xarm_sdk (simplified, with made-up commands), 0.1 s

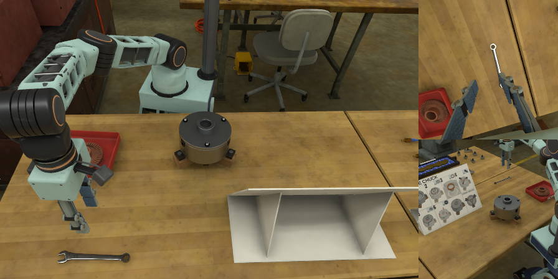R 670 -11 1026, 0 0 -100, 99 15 0, 51. Base. Camera 928 265 1583, -68 -7 -73, -16 99 6
arm.set_servo_cartesian([669.9, -10.7, 1026.4, 179.8, 0.0, 98.7])
arm.set_gripper_position(311)
base.move(0.0, 0.0, 0.0)

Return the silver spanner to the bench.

arm.set_servo_cartesian([637.6, -9.9, 1063.3, 179.8, -0.1, 98.6])
arm.set_gripper_position(557)
base.move(-0.1, -0.1, 0.0)
